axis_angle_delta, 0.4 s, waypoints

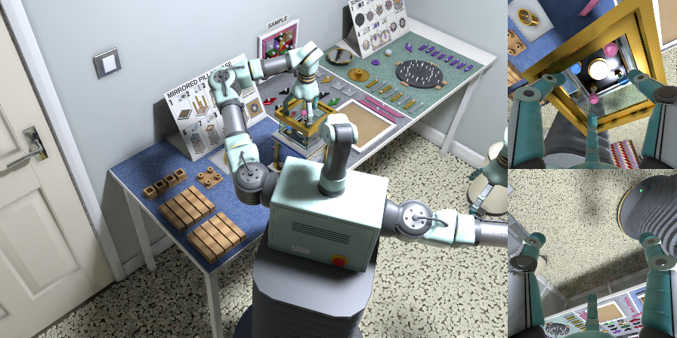R 304 -452 254, 0 0 -100, 0 100 0, 142, tips 0 -82 147, 71 41 147, -71 41 147. L 482 167 277, -1 -1 -100, 89 -46 0, 98, tips 0 66 147, 46 -27 149, -45 -27 149. Base. Camera -765 -38 1329, 65 20 -73, 30 -95 1

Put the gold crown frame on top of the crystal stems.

right position: 0.0 0.0 0.0; rotation: -0.99 -0.13 -0.01 0.1; thumb: 0.0 0.0 0.0; middle: 0.0 0.0 0.0
left position: 0.0 0.0 -0.4; rotation: -0.20 -0.87 0.45 0.1; gripper: 14.2; thumb: 0.0 2.2 -0.6; index: 5.4 -2.3 -2.3; middle: -5.5 -2.2 -2.3
base: 0.0 0.0 0.0
